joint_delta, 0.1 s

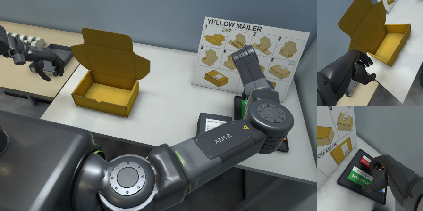R joints 91 53 -94 61 55 -89 101, 562 -553 84, 0 0 -100, 0 -100 0, 66, tips 15 6 124, 21 87 126, 4 87 125, -13 88 122, -28 90 109. L joints 52 62 -36 129 70 -80 24, 415 217 158, 0 0 -100, -86 52 0, 31, tips 14 -24 124, 21 -69 125, 4 -69 125, -12 -70 122, -28 -73 109. Torso joints 254. Base. Camera -76 -289 712, 62 13 -77, 23 -97 3

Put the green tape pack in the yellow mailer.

R461492502483493536513501i500500500m500500500r501500500l500500500 L500500500500500500500501t500500500i500501500l500500500 B500500500
